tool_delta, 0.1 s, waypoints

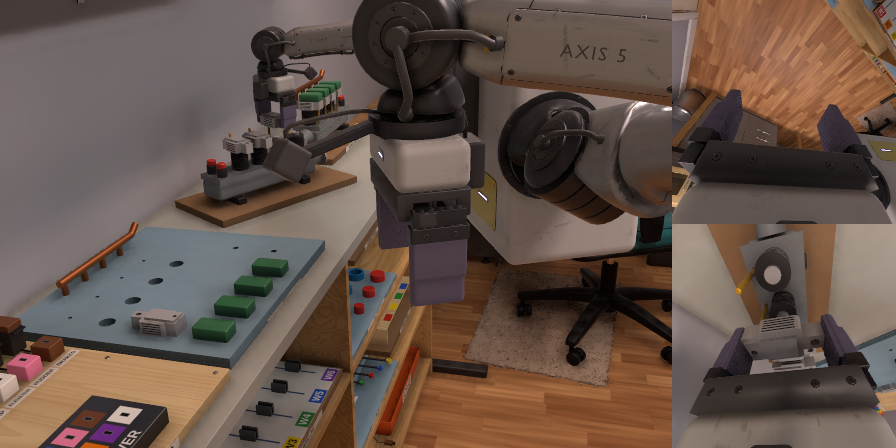R -161 397 1684, 0 100 1, 67 0 -74, 82. L 52 237 518, 0 100 0, -16 0 99, 94. Base. Camera 1476, -2 37 93, 100 5 0

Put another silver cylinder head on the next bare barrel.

R500500511500500498490 B500500500
